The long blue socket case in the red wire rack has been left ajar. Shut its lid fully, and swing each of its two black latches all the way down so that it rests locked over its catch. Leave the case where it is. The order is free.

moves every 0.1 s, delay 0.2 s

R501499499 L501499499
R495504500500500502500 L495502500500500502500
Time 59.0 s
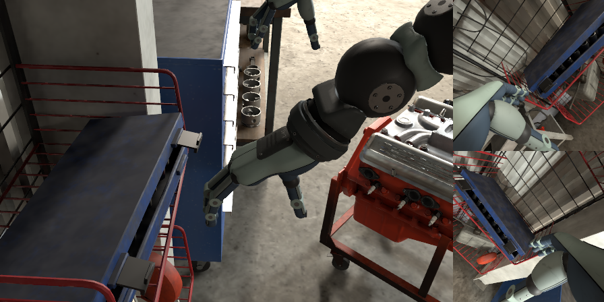C536 R524573431500600500400500505081t513490603i518589604m503590605r489590602e605528466 L510589349500600500600500495081t513510603i518411604m503411605r489410602e587518307

R486513502501501506500 L486507502501501506500
R476522504501502509500 L477512504501502510500
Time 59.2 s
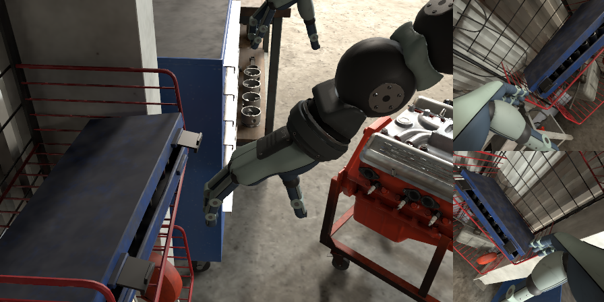C536 R523574431498600500400498505081t513490603i518589604m503590605r489590602e604528466 L509589350499600500600501495081t513510603i518411604m503411605r489410602e586518307

R469528505501503512500 L470515505501503512500
R466531506502503513500 L467517505502503513500
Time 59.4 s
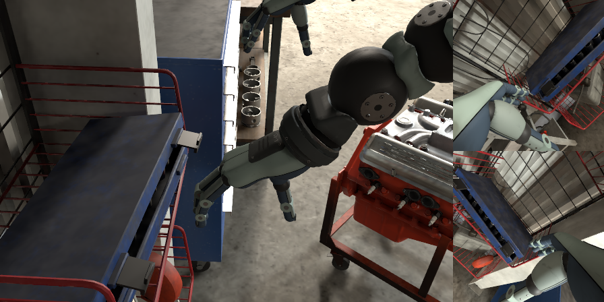C536 R518578432492600501400492506081t513490603i518589604m503590605r489590602e602530467 L504591350492600501599508494081t513510603i518411604m503411605r489410602e584520308

R465531506502503514500 L467517505502503514500
R466530505501503514500 L467517505502502514500
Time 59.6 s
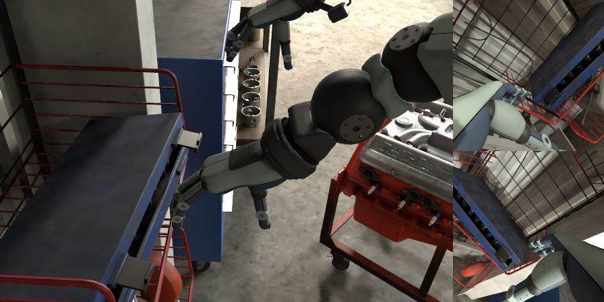C536 R510585433483599502402483508081t513490603i518589604m503590605r489590602e599534468 L496595352483599502598517491081t513510603i518411604m503410605r489410602e580524309

R466530505501503514500 L467517505501503514500
R466531506502503514500 L467517505501503514500
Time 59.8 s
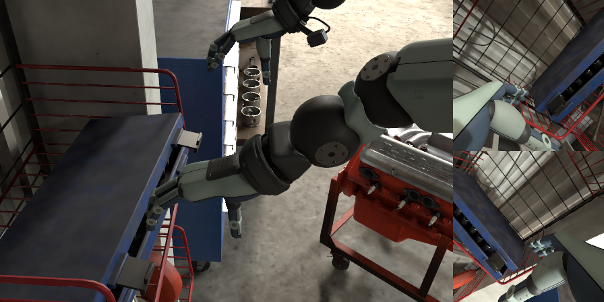C536 R502592435474596504404473510081t513490603i518589604m503590605r489590602e595538468 L488599353473596504596527490081t513510603i518411604m503410605r489410602e575528310

R466531506502502514500 L467517505502503514500
R469527505502502513500e479526497 L471515505502502512500
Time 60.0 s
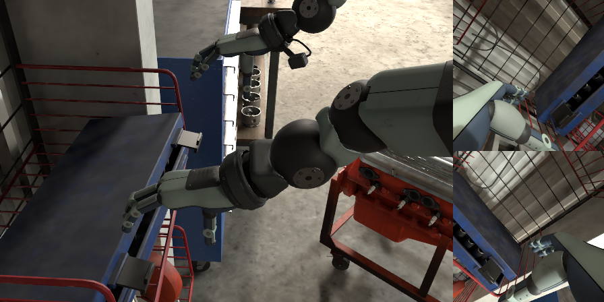C536 R494598436464593505408464512081t513490603i518589604m503590605r489590602e590542467 L480602355464593505592537488081t513510603i518411604m503410605r489410602e571533312

R476521504501502510500e482523497 L478512503501502510500
R486513502501501507500 L487507502501501507500
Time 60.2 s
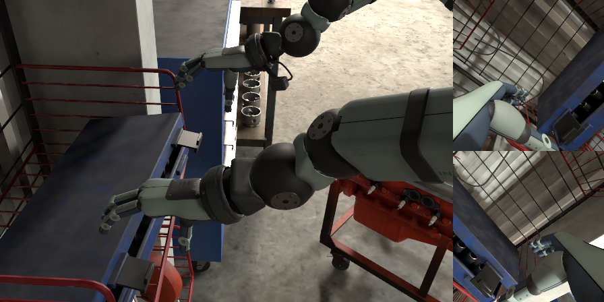C536 R486604438456589507411455513081t513490603i518589604m503590605r489590602e586547467 L473606356456589507588545487081t513510603i518411604m503410605r489410602e567538314

hold
R502499499500500501500
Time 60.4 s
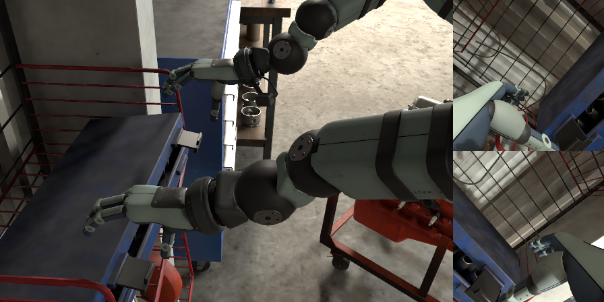C536 R482608438452587508414451514081t513490603i518589604m503590605r489590602e583551466 L469608357451587508586550486081t513510603i518411604m503410605r489410602e565541314

hold
L501499498
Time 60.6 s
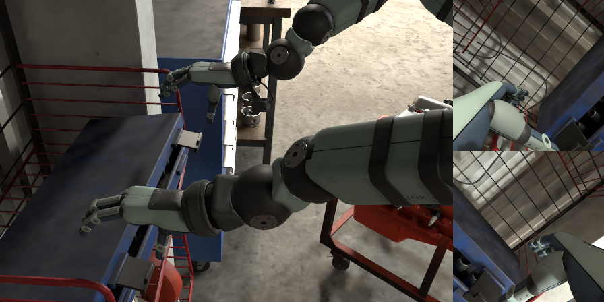C536 R482608438451587508414450513081t513490603i518589604m503590605r489590602e583551466 L469608357450586508585550487081t513510603i518411604m503410605r489410602e565542315

hold
R500500498
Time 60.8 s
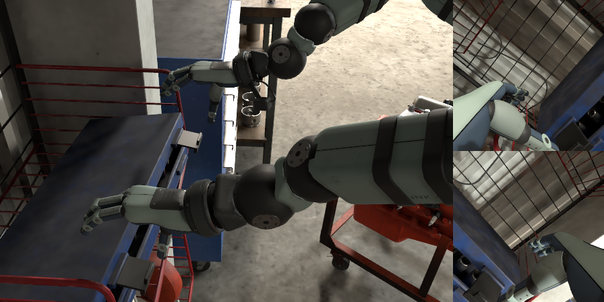C536 R483608438451587508414450514081t513490603i518589604m503590605r489590602e583551467 L469608357450586508585550487081t513510603i518411604m503410605r489410602e565542315

L501499498
hold
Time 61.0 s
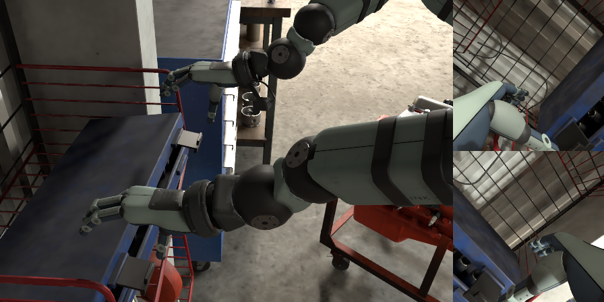C536 R482608438451587508414450514081t513490603i518589604m503590605r489590602e583551466 L469608357450587508585550487081t513510603i518411604m503410605r489410602e565542314

R502498498 L502499498
hold
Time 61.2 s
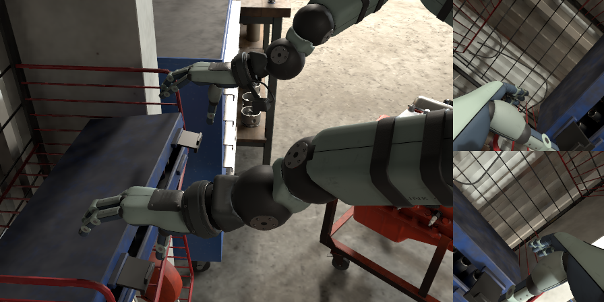C536 R482608438451587508414450514081t513490603i518589604m503590605r489590602e583551466 L469608356450587508585550487081t513510603i518411604m503410605r489410602e565542314

hold
R488499502501500505500 L487502500501501505500
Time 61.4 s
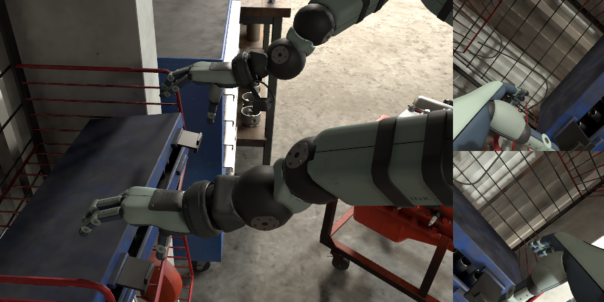C536 R482608438451587508414450514081t513490603i518589604m503590605r489590602e583551466 L469608356450586508585550487081t513510603i518411604m503410605r489410602e565542314

R475499506502500510500 L474504502501501510500
R467502507502500512500 L466506503502500512500
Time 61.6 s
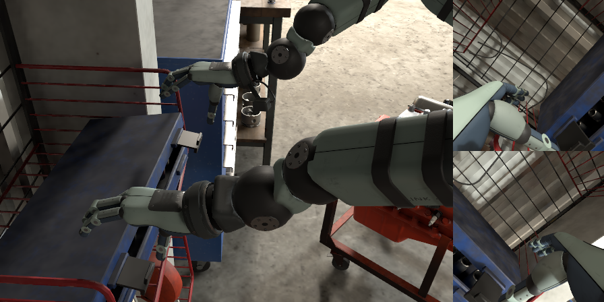C536 R480607438448585508416448513081t513490603i518589604m503590605r489590602e582551466 L467608356448585509584553487081t513510603i518411604m503410605r489410602e564543315

R465505506502500513500 L465506505502500512500
R470509504502500512500 L470509505502500512500
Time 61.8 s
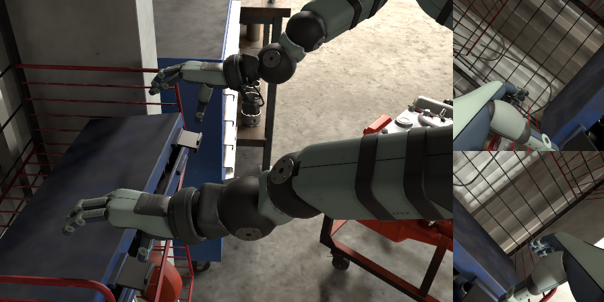C536 R473608440441580510421441513081t513490603i518589604m503590605r489590602e579554463 L459609357441580509579560487081t513510603i518411604m503410605r489410602e561550317

R477511503502500511500 L477512504502500511500
R489514501501500507500 L489514501501500507500
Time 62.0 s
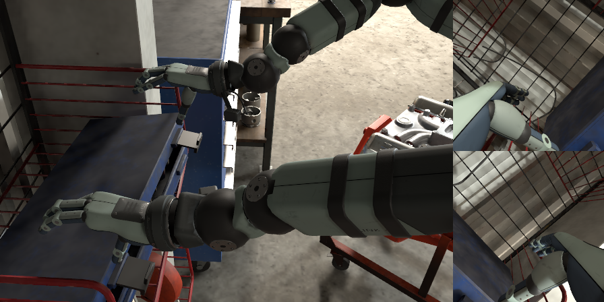C536 R465610441435575511426434512081t513490603i518589604m503590605r489590602e575559460 L452611359435575510574566488081t513510603i518411604m503410605r489410602e558558320

R498516500 L499516499
R503513499 L503513499
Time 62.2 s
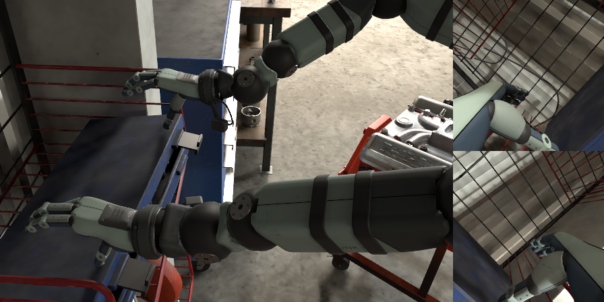C536 R462613442431571511430430511081t513490603i518589604m503590605r489590602e572562458 L448614359431571511570570488081t513510603i518411604m503410605r489410602e557565322

R504509499 L504511499
R503506498 L504507499
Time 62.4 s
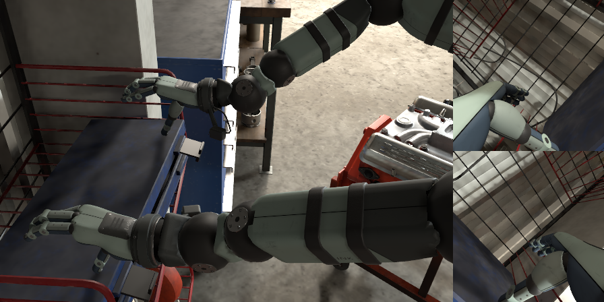C536 R462616442430571512430429511081t513490603i518589604m503590605r489590602e571564457 L448617359430571511570570488081t513510603i518411604m503410605r489410602e556567323

R503505499 L503505498
R503503499 L503504498
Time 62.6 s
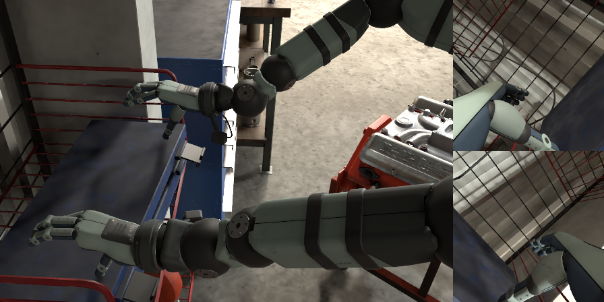C536 R462618442430571511430429511081t513490603i518589604m503590605r489590602e571565457 L449619359430571511570571488081t513510603i518411604m503410605r489410602e556568323

R503503499 L503503498t500501500
R502502499 L503503499
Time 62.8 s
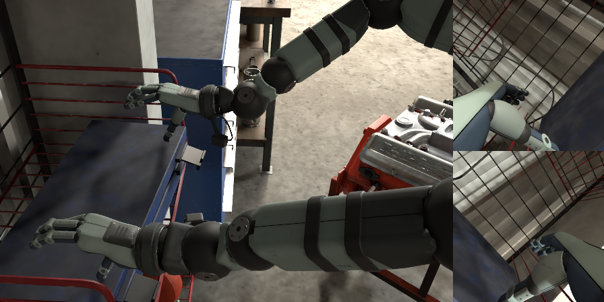C536 R463619442430571511430429511081t513490603i518589604m503590605r489590602e571565457 L449620359430571511570571488081t513510603i518411604m503410605r489410602e556568323

R502503499 L502503499
R502503499 L502503499
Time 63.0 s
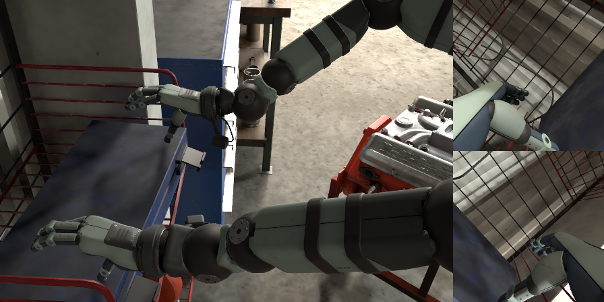C536 R463619442430571511430429511081t513490603i518589604m503590605r489590602e571566457 L449621359430571511570571488081t513510603i518411604m503410605r489410602e556569323

R502503499 L502503499
R501502499 L502505499
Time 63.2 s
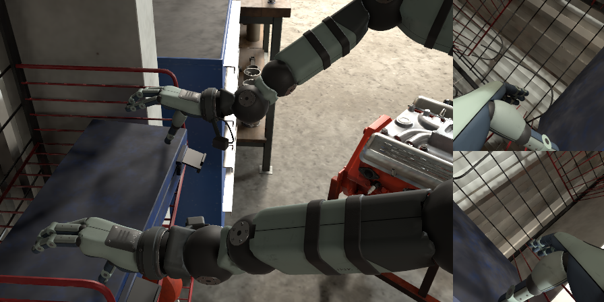C536 R463620442430571511430429511081t513490603i518589604m503590605r489590602e571566457 L449621359430571511570571488081t513510603i518411604m503410605r489410602e556569323

R501504499 L502506499t500502499
Lt501503499
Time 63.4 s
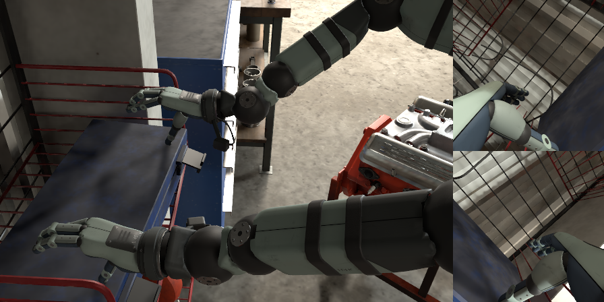C536 R463620442430571511430429512081t513490604i518589604m503590605r489590602e571566457 L450621359430571511570571488081t512509604i518411604m503410605r489410602e556569323

Lt501505499
Rt500497499
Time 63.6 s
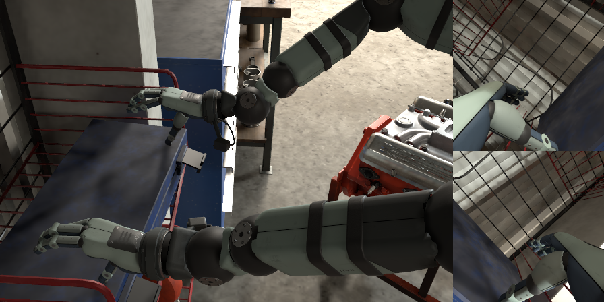C536 R464621442430571511430429512081t512491604i518589604m503590605r489590602e571567457 L450621359430571511570571488081t512507604i518411604m503410605r489410602e556570323

Lt501506498
R501502499 L501504499t500507497
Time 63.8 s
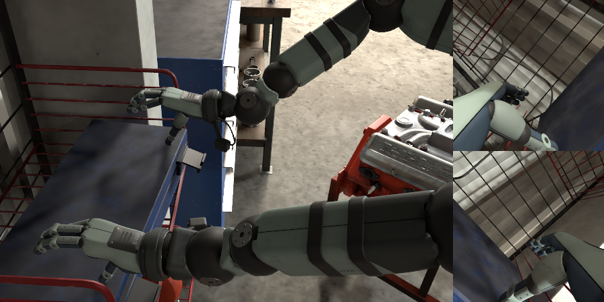C536 R464621442430571511430429512081t512491604i518589604m503590605r489590602e571567457 L450621359430571511570571489081t513507604i518411604m503410605r489410602e556570323

R507497498t501496499 L508498498
R515492497 L516493497t500508497
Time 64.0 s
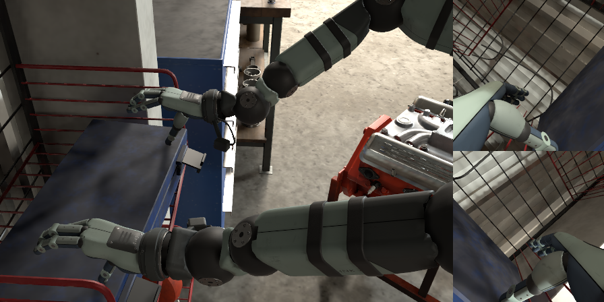C536 R464621442431571511430430512081t512491604i518589604m503590605r489590602e571566457 L450621359430571511570571488081t513507604i518411604m503410605r489410602e556570323

R525494495e510492513 L525494495t500508497
R530500495t500499500e510496513 L529500494501500501500t500504499
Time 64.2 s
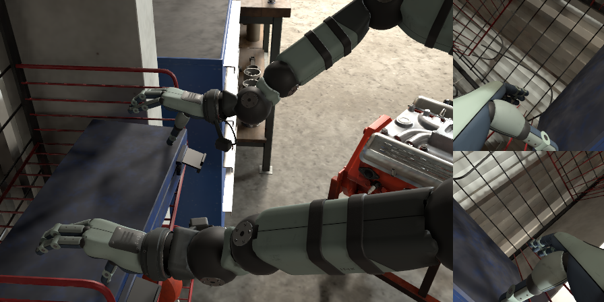C536 R466620441431571511430430511081t513489603i518589604m503590605r489590602e572564459 L452621358431571511570570488081t513512602i518411604m503410605r489410602e556565321

R526512495t500501500 L526512495t500499501
R518522496 L518522496t500496502
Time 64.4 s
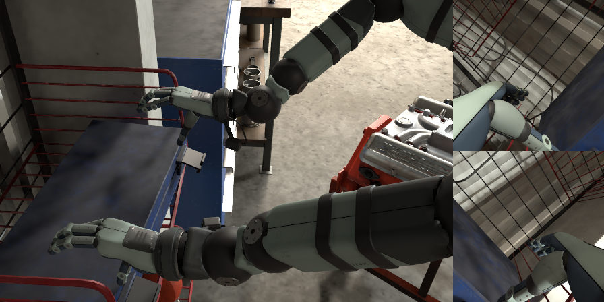C536 R472620440430571511430429511081t513488603i518589604m503590605r489590602e575563462 L458621357430571511570571489081t513515601i518411604m503410605r489410602e557560319

R507524498 L507524498
R499520499 L499520499t500497501
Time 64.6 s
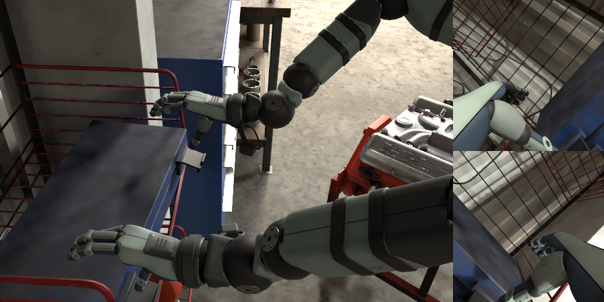C536 R476624439430571511430429512081t513489603i518589604m503590605r489590602e575564463 L463625357430571512570571489081t513513602i518411604m503410605r489410602e557561318

R495514500 L496514500
R494509500t499500500 L494509501
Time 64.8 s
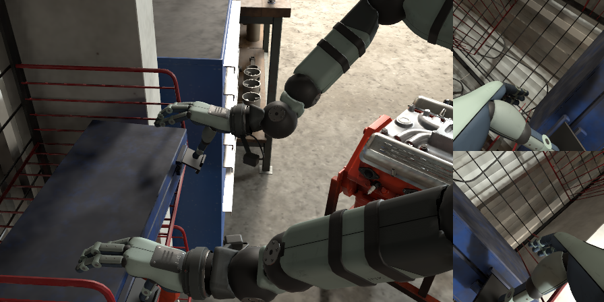C536 R476629440430571512430430511081t513489603i518589604m503590605r489590602e574566461 L462630357430571512570571489081t513511603i518411604m503410605r489410602e556564319

R494505501 L494505501
R495502501t500501501 L495503500
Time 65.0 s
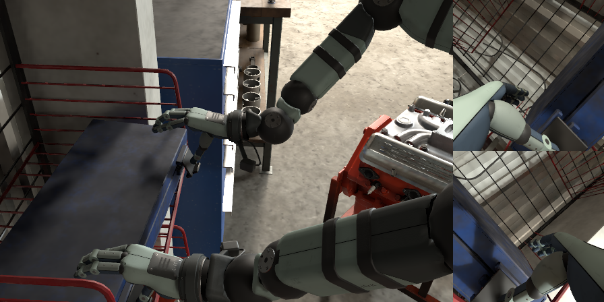C536 R475631440431571511430430511081t513489603i518589604m503590605r489590602e572568460 L461632357430571511570571489081t513511603i518411604m503410605r489410602e556567320

R497501500 L496500500
R498499500 Lt500498501
